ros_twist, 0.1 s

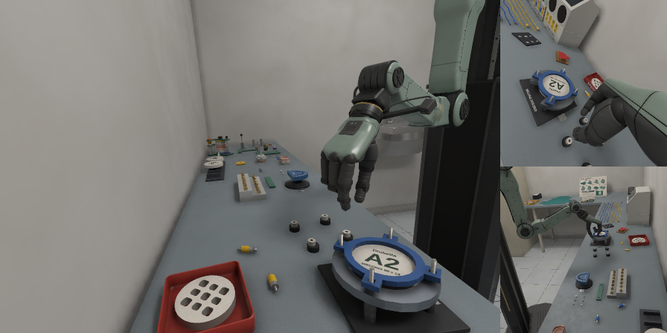R 544 53 115, 0 0 -100, 99 12 0, 16, tips 19 31 149, 20 80 150, 8 52 90, -13 49 79. Camera 929 355 317, -44 -86 -25, -88 48 -8

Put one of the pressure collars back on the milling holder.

twist: {linear: {x: -0.034, y: -0.052, z: -0.072}, angular: {x: 0.00, y: 0.00, z: 0.40}}
gripper: {position: 0.003}
thumb: {thumb_x: 0.001, thumb_y: 0.022, thumb_z: 0.004}
index: {index_x: -0.001, index_y: 0.010, index_z: 0.005}
middle: {middle_x: 0.000, middle_y: 0.000, middle_z: 0.000}
ring: {ring_x: 0.000, ring_y: 0.000, ring_z: 0.000}
